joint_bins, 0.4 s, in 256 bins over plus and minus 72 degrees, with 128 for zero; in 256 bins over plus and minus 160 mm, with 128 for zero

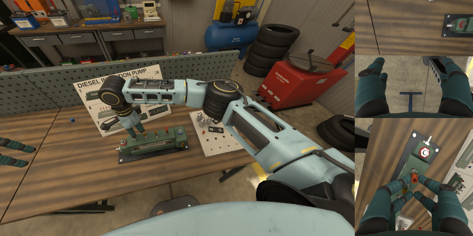R joints 85 -4 -87 75 84 -92 49, 433 103 155, 0 0 -100, 87 49 0, 12, tips 18 -12 131, 19 16 131, -19 7 129, -19 -9 129. L joints 118 97 -89 124 -75 116 -59, 316 398 306, 0 0 -100, 0 -100 0, 112, tips 19 66 131, 19 -66 131, -19 -66 131, -19 66 131. Torso joints 781. Base. Head -13 52. Camera 127 -14 595, 60 -14 -78, -22 -98 0

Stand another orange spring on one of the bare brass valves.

130 129 130 129 130 125 128 54 128 124 128 128 131 128 128 135 129 128 122 129 128 128 128 128 128 128 128 255 128 128 128 128 128 128 128 128 128 128 128 128 128 128 128 128 128 128
